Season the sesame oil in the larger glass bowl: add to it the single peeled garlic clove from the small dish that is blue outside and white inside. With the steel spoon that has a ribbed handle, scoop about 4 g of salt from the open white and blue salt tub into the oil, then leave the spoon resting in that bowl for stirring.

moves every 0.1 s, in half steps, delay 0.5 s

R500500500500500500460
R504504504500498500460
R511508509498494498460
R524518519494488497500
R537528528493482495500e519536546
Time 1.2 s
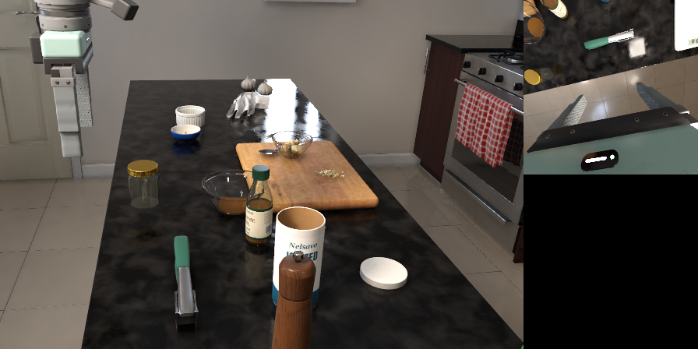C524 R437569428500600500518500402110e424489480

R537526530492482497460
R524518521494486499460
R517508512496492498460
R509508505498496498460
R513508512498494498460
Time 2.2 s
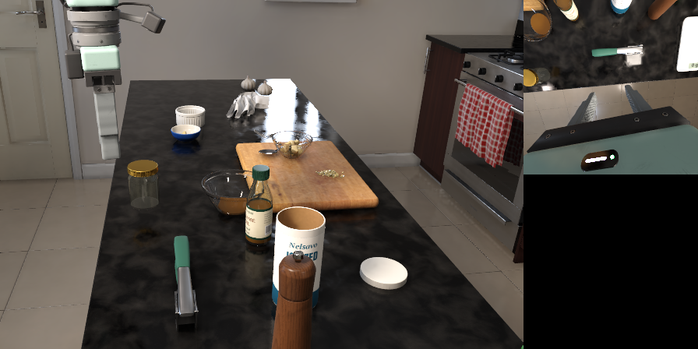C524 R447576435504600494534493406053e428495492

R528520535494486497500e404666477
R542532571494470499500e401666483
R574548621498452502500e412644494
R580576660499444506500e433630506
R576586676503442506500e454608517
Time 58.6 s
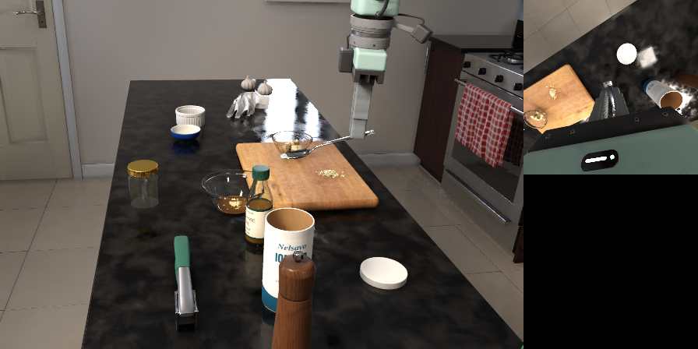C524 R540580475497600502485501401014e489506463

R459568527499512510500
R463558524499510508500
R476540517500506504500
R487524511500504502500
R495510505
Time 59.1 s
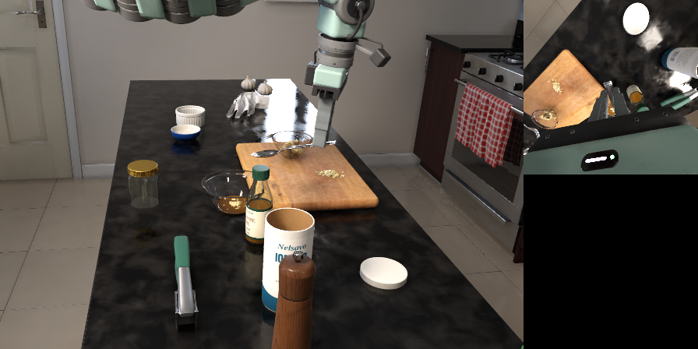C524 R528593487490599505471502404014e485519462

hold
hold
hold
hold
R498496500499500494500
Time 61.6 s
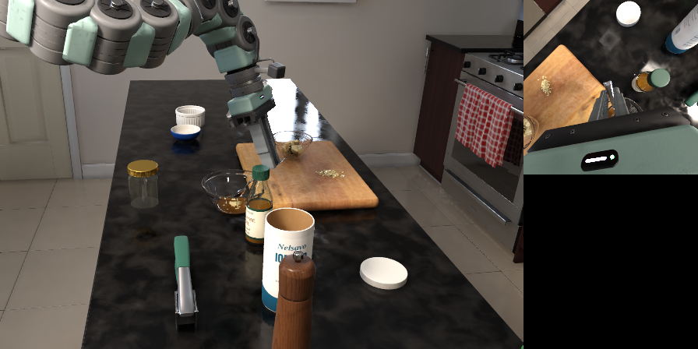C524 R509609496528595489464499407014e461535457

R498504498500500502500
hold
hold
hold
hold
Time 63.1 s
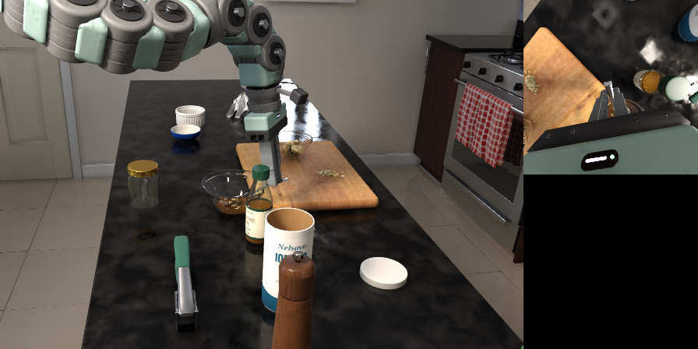C524 R510615495515599494464500407014e464536458

hold
R500496500
R500490500
R498478500
R496466502
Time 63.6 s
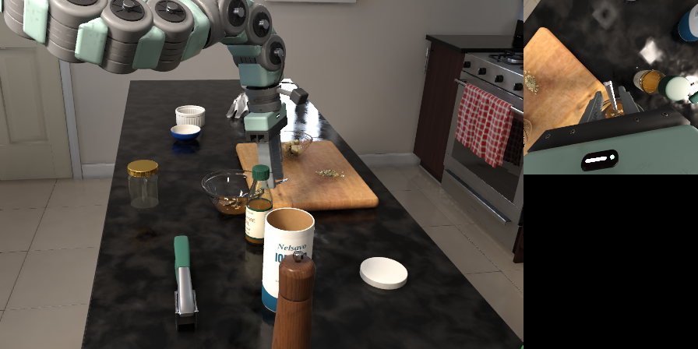C524 R510615495515599494464500407036e464536458

R496450504
R496436504
R498430502
R500430502e519458492
R500444500e519456490
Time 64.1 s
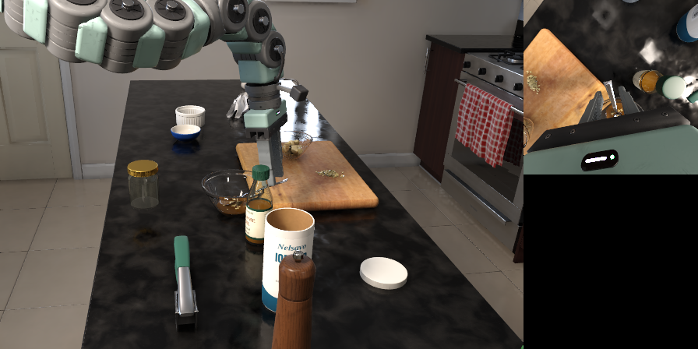C524 R509612495515599494464500407036e464534457

R498462500e515466494
R498480500e508480497
Re504490498
R500498500
hold
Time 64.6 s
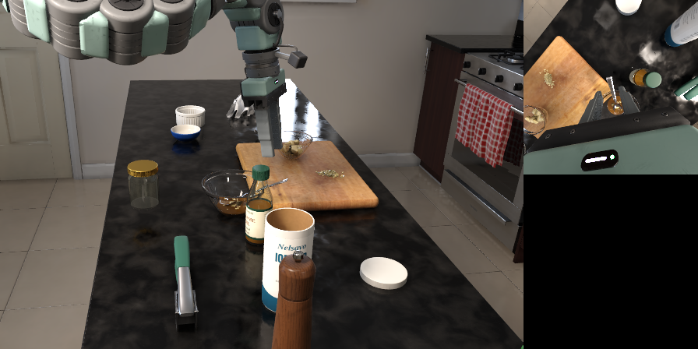C524 R509595496515599495464501407036e467525455

hold
hold
hold
hold
hold
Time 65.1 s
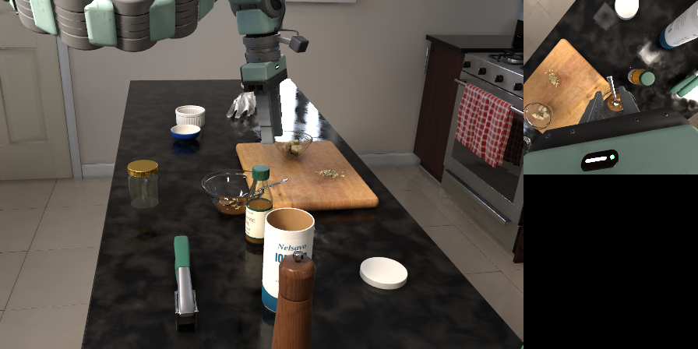C524 R508592496515599494464500407036e468523454

hold
hold
hold
hold
hold
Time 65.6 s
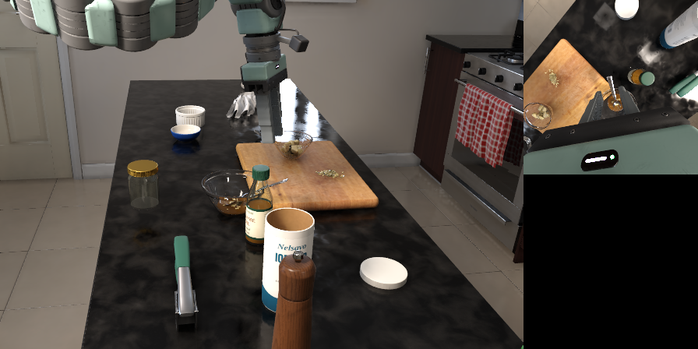C524 R508592496515599494464500407036e468523454

hold
hold
hold
hold
hold
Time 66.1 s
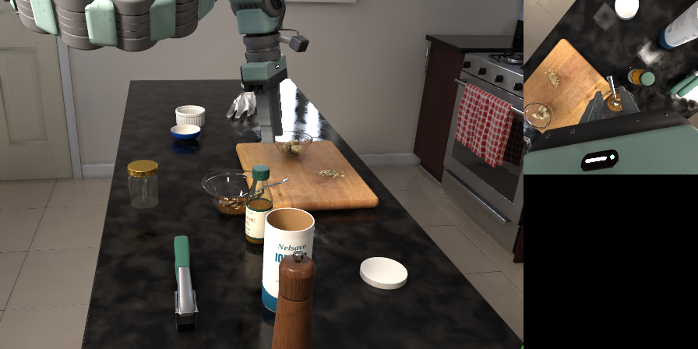C524 R508592496515599494464500407036e468523454

hold
hold
hold
hold
hold
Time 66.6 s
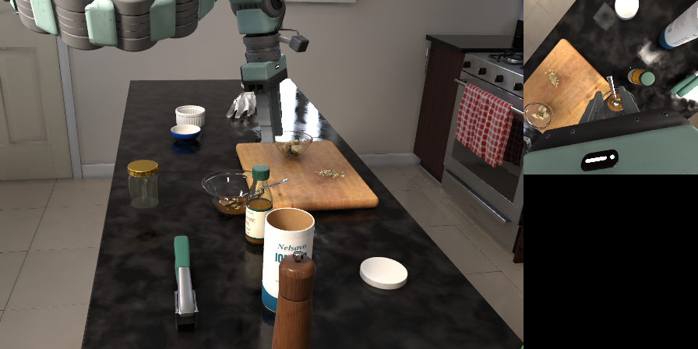C524 R508592496515599494464500407036e468523454

hold
hold
hold
hold
hold
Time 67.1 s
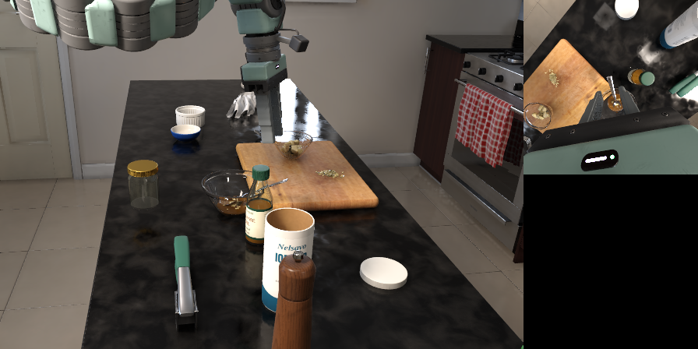C524 R508592496515599494464500407036e468523454

hold
hold
hold
hold
hold
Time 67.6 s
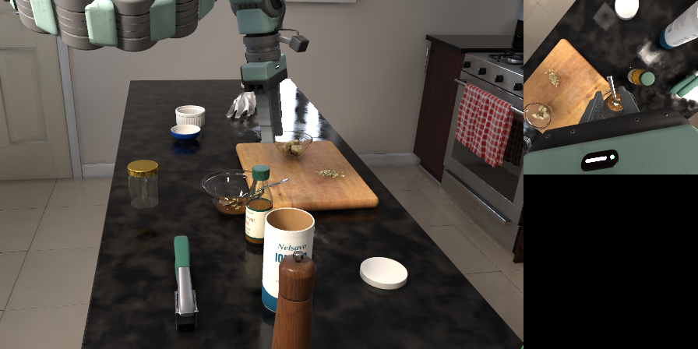C524 R508592496515599494464500407036e468523454

hold
hold
hold
hold
hold
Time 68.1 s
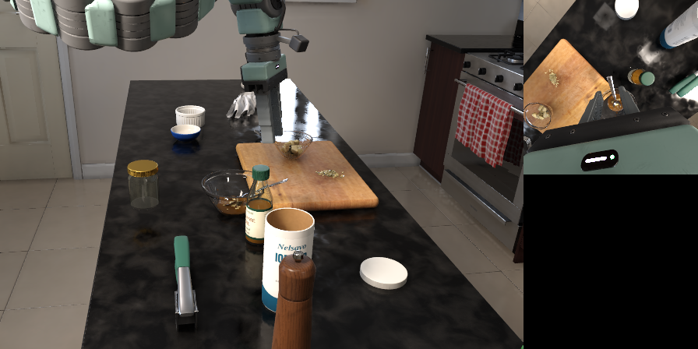C524 R508592496515599494464500407036e468523454

hold
hold
hold
hold
hold
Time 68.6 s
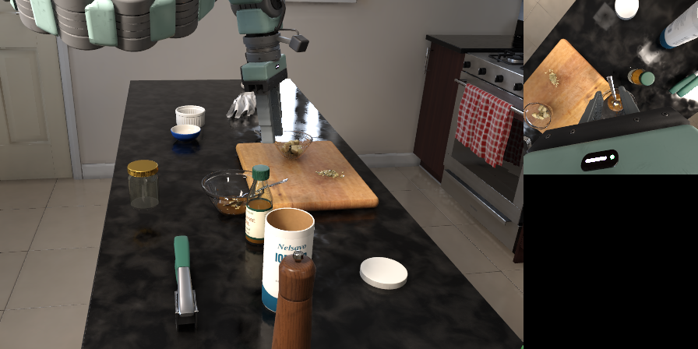C524 R508592496515599494464500407036e468523454

hold
hold
hold
hold
hold
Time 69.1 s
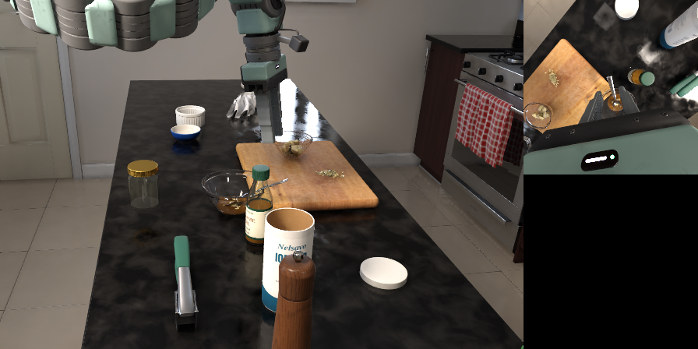C524 R508592496515599494464500407036e468523454

hold
hold
hold
hold
hold
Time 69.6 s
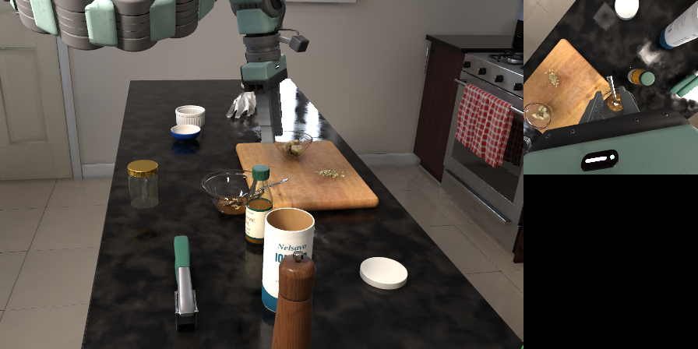C524 R508592496515599494464500407036e468523454

hold
hold
hold
hold
hold
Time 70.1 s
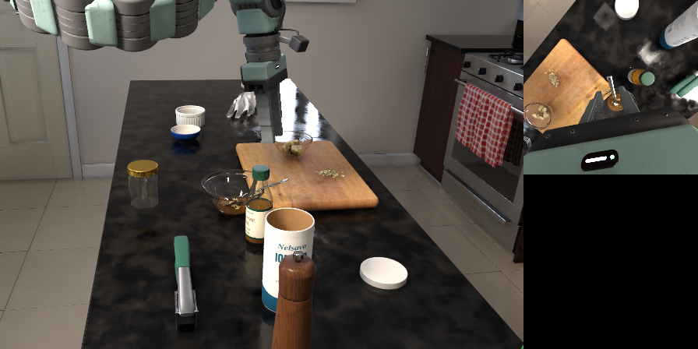C524 R508592496515599494464500407036e468523454

hold
hold
hold
hold
hold
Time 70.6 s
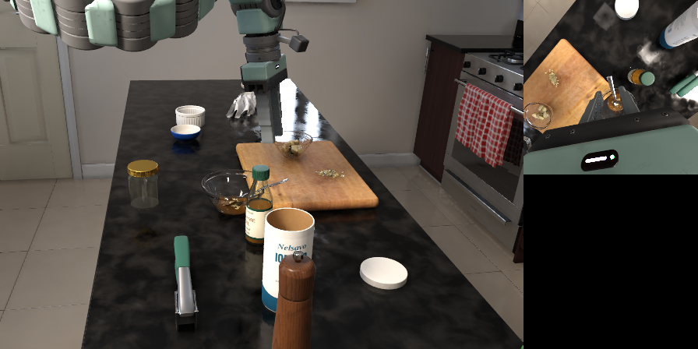C524 R508592496515599494464500407036e468523454

hold
hold
hold
hold
hold
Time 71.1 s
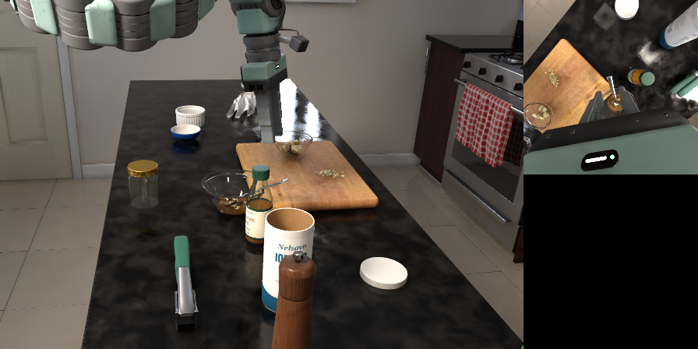C524 R508592496515599494464500407036e468523454

hold
hold
hold
hold
hold
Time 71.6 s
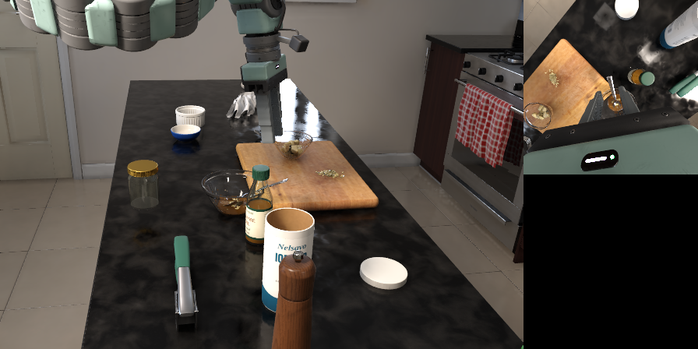C524 R508592496515599494464500407036e468523454

hold
hold
hold
hold
hold
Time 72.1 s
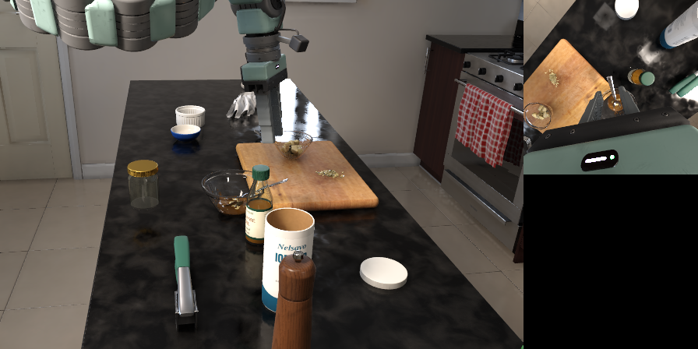C524 R508592496515599494464500407036e468523454

hold
hold
hold
hold
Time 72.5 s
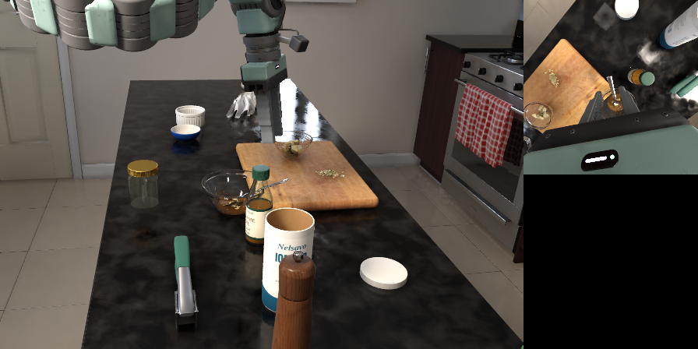C524 R508592496515599494464500407036e468523454

hold
hold
hold
hold
hold
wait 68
done
